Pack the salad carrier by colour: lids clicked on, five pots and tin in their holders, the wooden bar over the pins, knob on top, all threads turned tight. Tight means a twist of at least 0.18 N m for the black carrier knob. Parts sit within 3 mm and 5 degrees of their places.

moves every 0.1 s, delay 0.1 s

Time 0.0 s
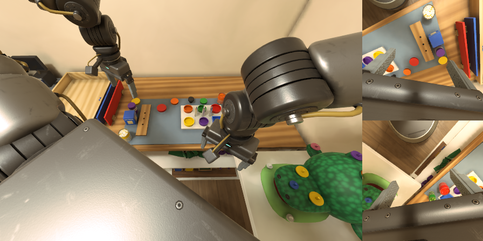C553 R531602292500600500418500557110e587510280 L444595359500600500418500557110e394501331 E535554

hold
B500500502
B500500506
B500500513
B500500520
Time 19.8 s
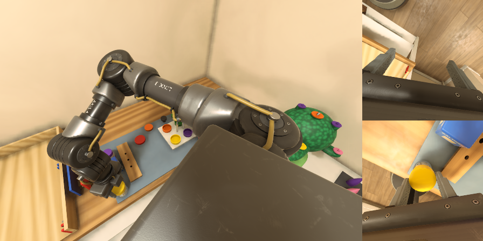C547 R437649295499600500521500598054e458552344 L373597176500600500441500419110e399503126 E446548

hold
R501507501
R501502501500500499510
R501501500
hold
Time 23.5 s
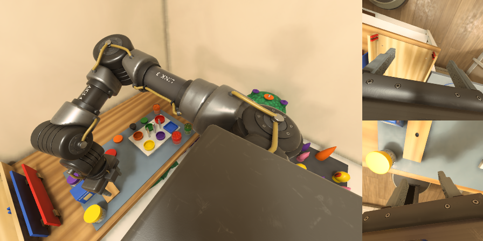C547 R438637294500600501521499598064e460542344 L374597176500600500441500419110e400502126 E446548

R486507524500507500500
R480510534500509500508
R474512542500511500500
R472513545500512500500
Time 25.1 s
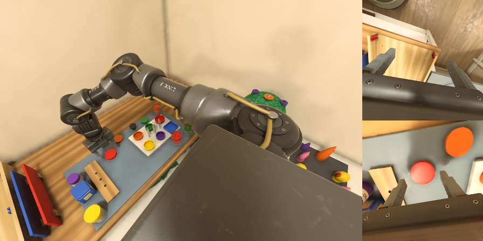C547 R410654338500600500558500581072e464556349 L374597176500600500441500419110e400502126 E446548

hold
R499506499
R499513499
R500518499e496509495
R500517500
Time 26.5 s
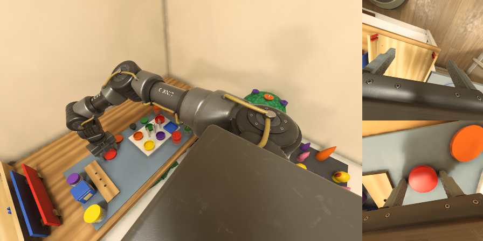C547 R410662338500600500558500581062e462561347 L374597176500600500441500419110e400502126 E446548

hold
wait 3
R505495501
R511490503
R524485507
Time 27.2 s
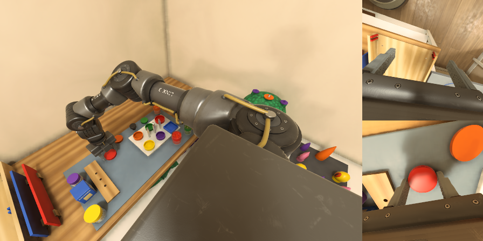C547 R411661338500600500558500581058e463560348 L374597176500600500441500419110e400502126 E446548

R537484509
R548484512
R552485513
R554486514
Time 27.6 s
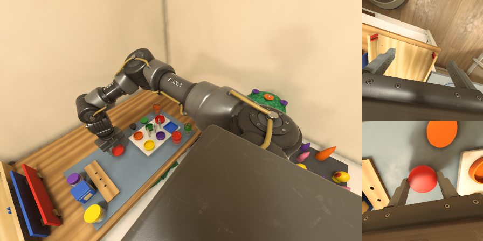C547 R421656341499600501558500581058e473555359 L374597176500600500441500419110e400502126 E446548

R554487514
R554488514
R555489514e547487523
R555489514
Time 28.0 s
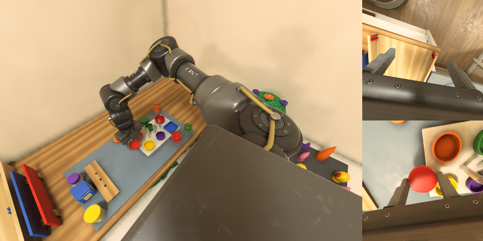C547 R445650347499600501558500581058e492550371 L374597176500600500441500419110e400502126 E446548

R556490514
R556491515
R555491515
R555491514
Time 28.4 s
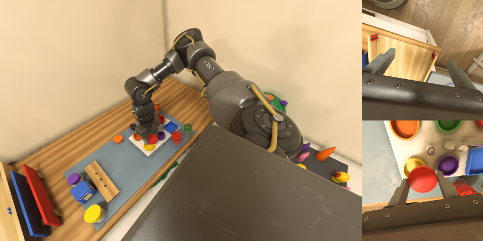C547 R466646352499600500558500581058e512547379 L374597176500600500441500419110e400503126 E446548

R553493513
R548495512
R540498511
R527501507
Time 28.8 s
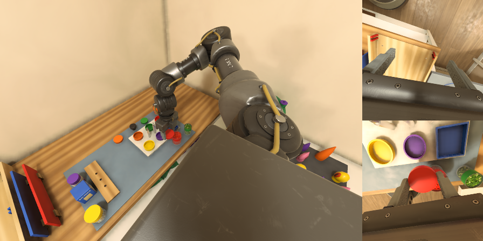C547 R487643358499600500558500581058e536547381 L373597176500600500441500419110e400503126 E446548

R516504504
hold
R502502501
hold
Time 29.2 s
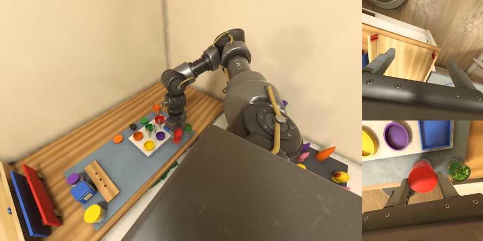C547 R495644360500600500558500581058e545548381 L373597176500600500441500419110e399503126 E446548

hold
hold
R499501499
R499503499
R499505499
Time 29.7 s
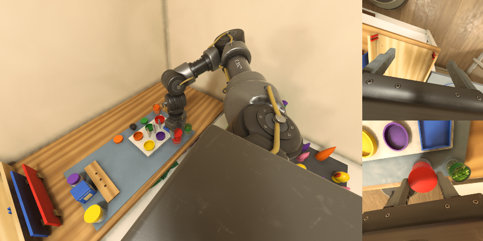C547 R495645360500600500558500581058e545548381 L374597176500600500441500419110e400503126 E446548

R500506499
R501506499
R501506500
R500506500e496500500
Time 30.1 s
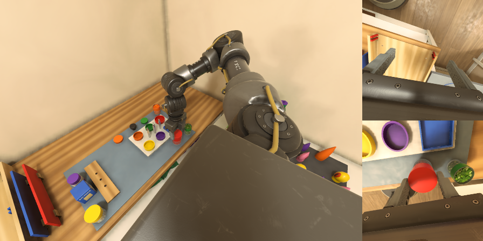C547 R495647359500600500558500581058e544549381 L374597176500600500441500419110e400503126 E446548

R500506500
hold
hold
hold
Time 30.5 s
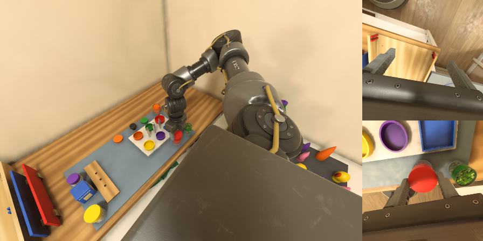C547 R495648359500600500558500581058e543549381 L374597176500600500441500419110e400502126 E446548

R500504500
R500508500
R500511500
R500513500
hold
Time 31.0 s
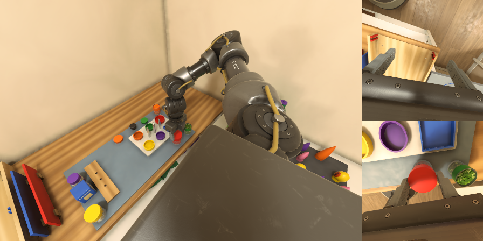C547 R495649360500600501558499581058e542550382 L373597176500600500441500419110e400502126 E446548

R501513500
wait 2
R501507500
R501502500498501500510
R501501500
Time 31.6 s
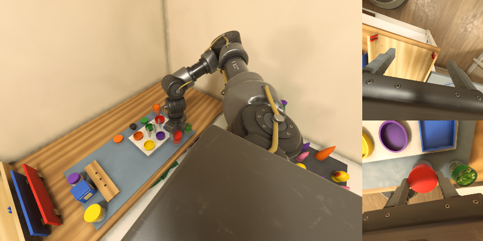C547 R495649360500600501558499581058e543550382 L373597177500600500441500419110e400502127 E446548

hold
hold
hold
hold
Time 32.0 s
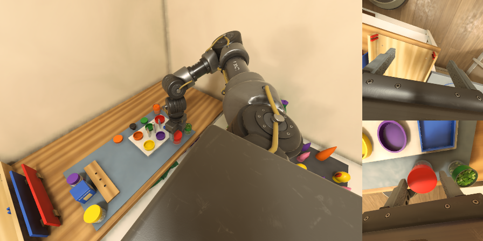C548 R495649359500600500559500581068e543550381 L374597176500600500441500419110e400502126 E446548

hold
hold
R498492500
R495484500
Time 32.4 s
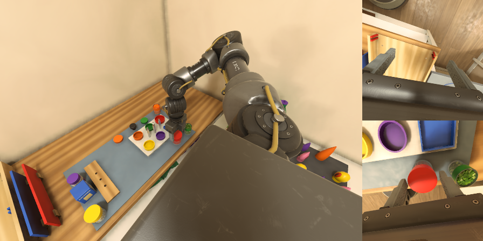C547 R495649359500600500559500581068e544550381 L374597176500600500441500419110e400502126 E446548

R484473500
R471468500
R456470501e459477499
R446478502500500499496
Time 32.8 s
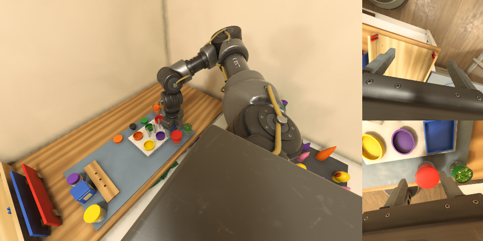C547 R489640359499600500559501581068e540545381 L373597176500600500441500419110e400502126 E446548

R441488502
R439494501
R439498501
R440500502
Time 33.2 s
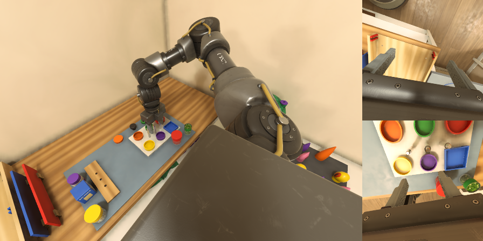C547 R471634360501600500559500581064e519540380 L374597176500600500441500419110e400502126 E446548

R439504502e446501483
R439506502e446501479
R439509502e446506476
R441512501
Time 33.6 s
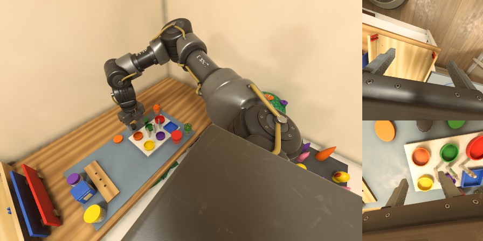C548 R443635361501600499559500581064e496540373 L374597176500600500441500419110e400502126 E446548

R444519501
R448526502
R459531502
R472533502
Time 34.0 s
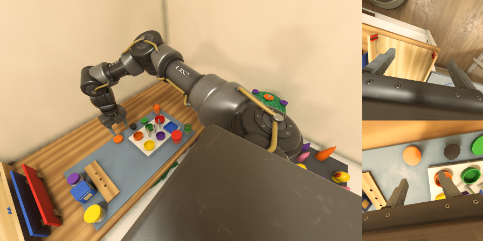C547 R423641361501600499559500581064e476547361 L374597176500600500441500419110e400502126 E446548

R486528502
R495520502
R499510501
R500504500
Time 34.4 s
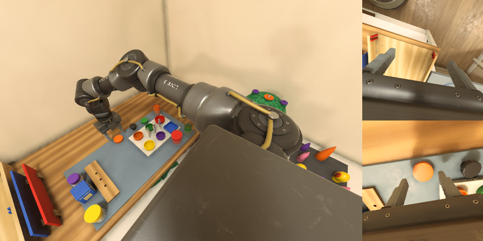C547 R413653362501600499559500581064e467556353 L374597176500600500441500419110e400502126 E446548

hold
hold
hold
R501506501
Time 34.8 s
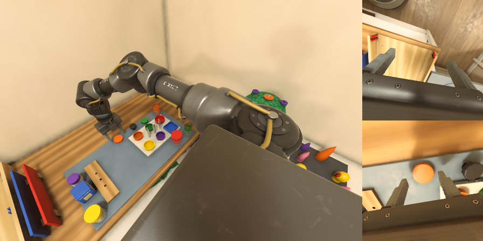C547 R413654362500600500559500581064e467556353 L374597176500600500441500419110e400502126 E446548

R501513501
R501518500
R500517500
R500513500
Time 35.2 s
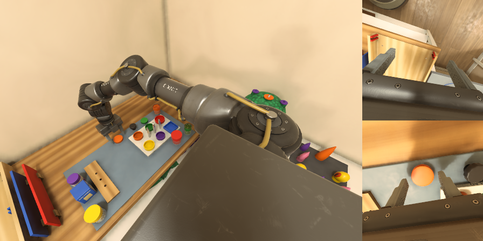C547 R413658362500600500559500581064e467559353 L374597176500600500441500419110e400502126 E446548

R500508500
hold
R501502500
hold
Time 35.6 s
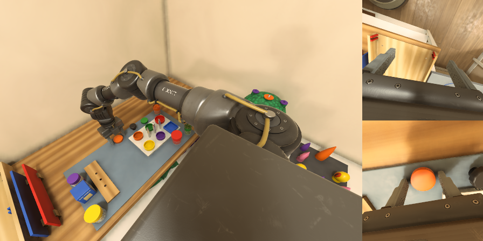C547 R413662362500600500559500581064e466562352 L374597176500600500441500419110e400502126 E446548

R500500500500500500473
hold
hold
hold
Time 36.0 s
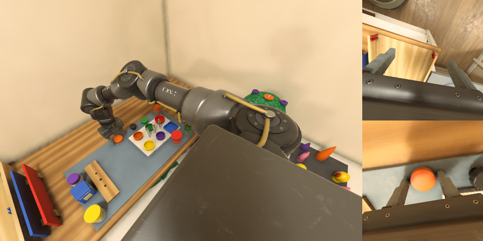C547 R413662362500600500559500581055e466562351 L374597176500600500441500419110e400502126 E446548

hold
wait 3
R501493501
R504486504
R511476513
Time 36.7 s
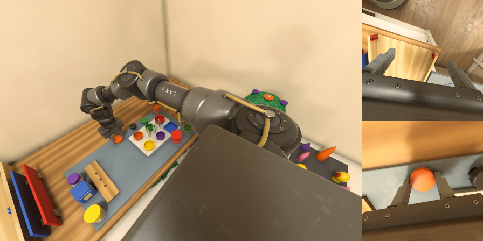C547 R413662362500600500559500581050e466562352 L374597176500600500441500419110e400502126 E446548

R519471522
R527471532
R533476538
R537483542
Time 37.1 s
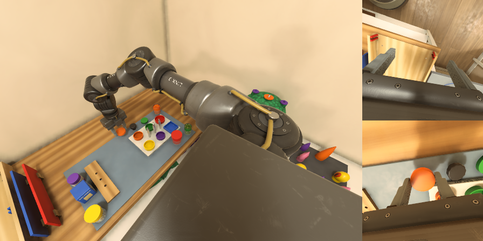C547 R419651370500600500559500581050e474554360 L374597176500600500441500419110e400502126 E446548

R537487543
R538490544
R537492544
R538493545
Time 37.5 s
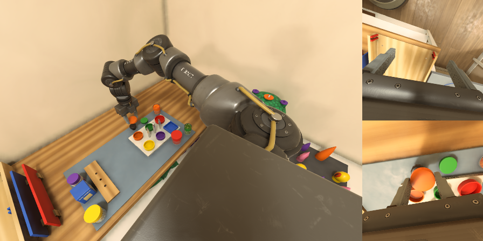C548 R432646384500600500559500581050e486549368 L374597176500600500441500419110e400502126 E446548

R538494543
R538495544
R536496542e520507510
R533499539
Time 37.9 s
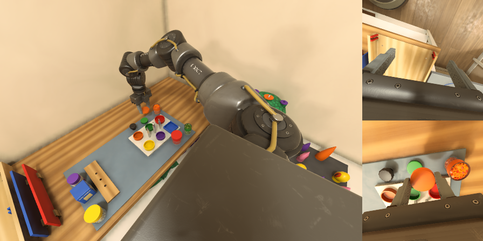C547 R449643403500600499559500581050e497548374 L374597176500600500441500419110e400502126 E446548

R528502532
R519503522
R511505513501500500500
R504504506
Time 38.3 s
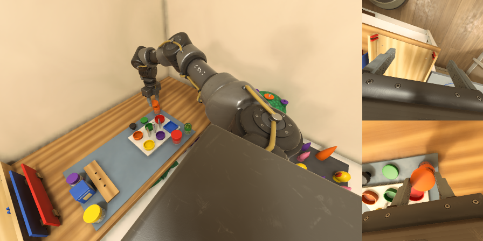C548 R460642416500600499559500581050e501550375 L374596176500600500441500419110e400502126 E446548

hold
hold
hold
R501499496
R502499494
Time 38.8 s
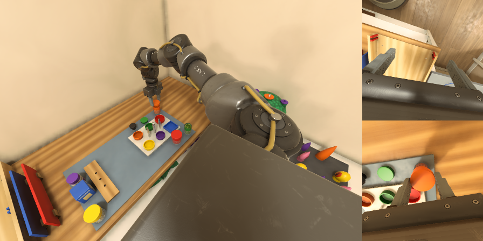C547 R461643418500600500559500581050e501551376 L374596176500600500441500419110e400502126 E446548

R502499495
hold
hold
hold
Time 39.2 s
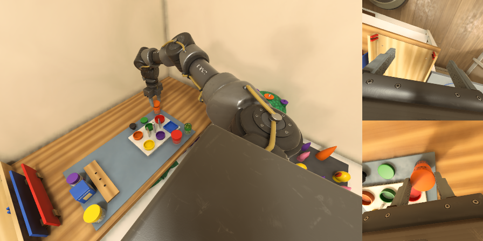C547 R461643416500600500559500581050e503550376 L374596176500600500441500419110e400502126 E446548

R500502500
R500504500
R500506500
R500506500
R501506500
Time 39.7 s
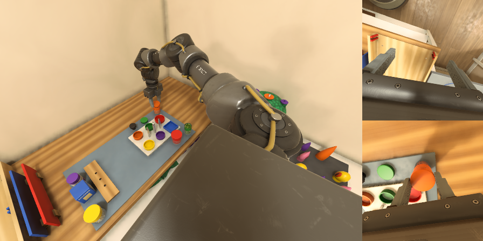C547 R461644416500600500559500581050e503551376 L374596176500600500441500419110e400502126 E446548

R500506500
R500506500
R500506500
hold
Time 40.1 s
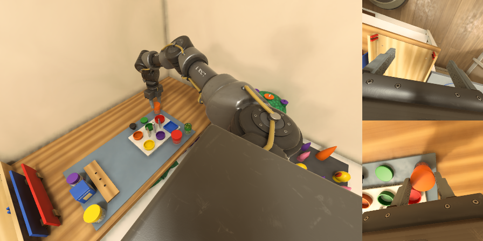C547 R461647416500600500559500581050e502553376 L374596176500600500441500419110e400502126 E446548

hold
hold
R500504499
R500508500
R500510500
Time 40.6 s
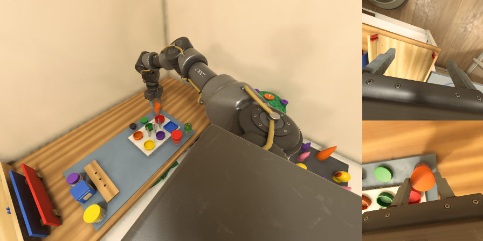C547 R461648416500600500559500581050e502554376 L374596176500600500441500419110e400502126 E446548

R500512500
hold
R500512500
hold
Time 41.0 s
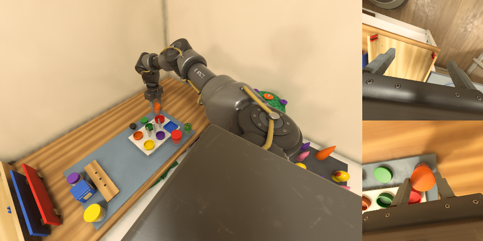C547 R461648417500600501559500581050e501555377 L373596177500600500441500419110e400502127 E446548

hold
R501506500
R501502500499499500510
R501501500
hold
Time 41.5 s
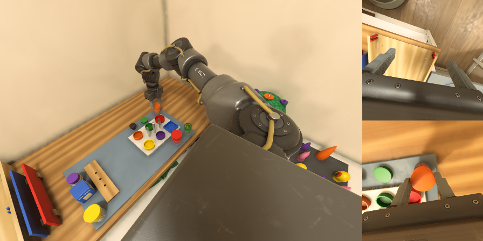C547 R461648416500600500559500581050e502554376 L374596176500600500441500419110e400502126 E446548

hold
hold
hold
hold
R500494500
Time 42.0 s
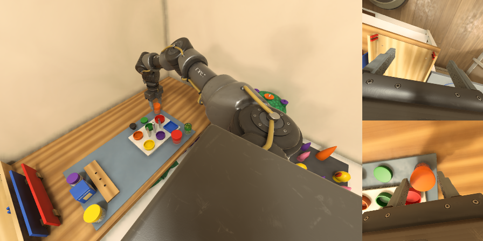C547 R462648416500600500558500581060e502554376 L374596176500600500441500419110e400502126 E446548

R499486499
R494475494
R488471487
R479480477
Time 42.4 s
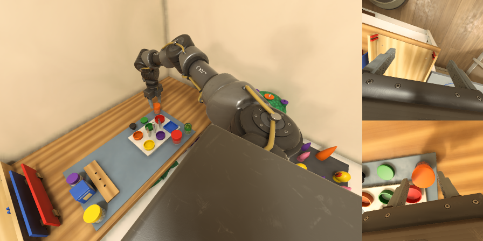C548 R461644415500600500558500581060e503551376 L374596176500600500441500419110e400502126 E446548

R471495468
R467512464
R468523466
R476529475
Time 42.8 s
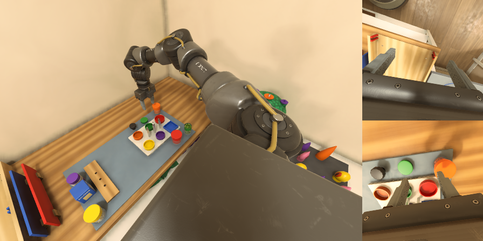C547 R451640405500600500558500581060e500548375 L374596176500600500441500419110e400502126 E446548

R484529483
R493524491
R497516496
R499508500
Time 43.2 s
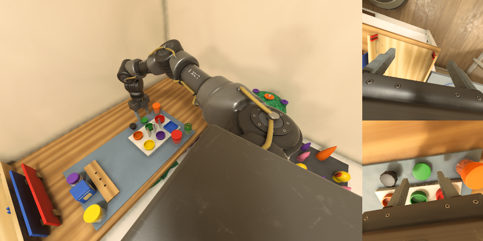C547 R444650397500600500558500581060e494555372 L374596176500600500441500419110e400502126 E446548

R500503500
hold
hold
hold
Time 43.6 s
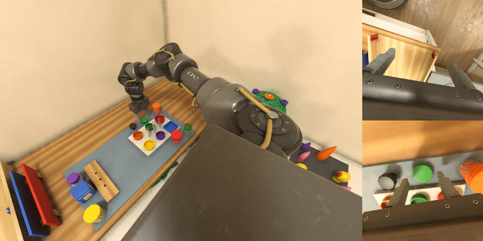C547 R443653397500600500558500581060e493556372 L374596176500600500441500419110e400502126 E446548

R500506500
R500513500
R500517500
R500516500
R501513500
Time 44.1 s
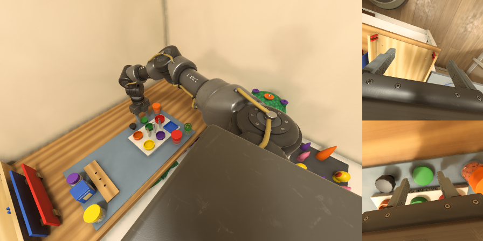C547 R443657397500600500558500581060e492559371 L374596176500600500441500419110e400502126 E446548

R500509500
hold
hold
hold
